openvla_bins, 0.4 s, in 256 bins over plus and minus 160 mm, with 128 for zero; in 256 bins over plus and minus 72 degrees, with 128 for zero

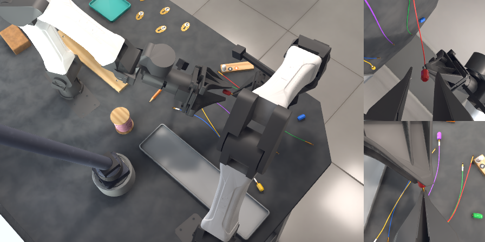R 132 -65 1091, -48 25 84, 29 -86 43, 2. L 103 -71 1099, 93 35 10, 35 -75 -56, 36. Camera 1073, -9 -45 -89

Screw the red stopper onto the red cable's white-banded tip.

128 128 128 128 128 128 0 128 129 129 46 97 119 122
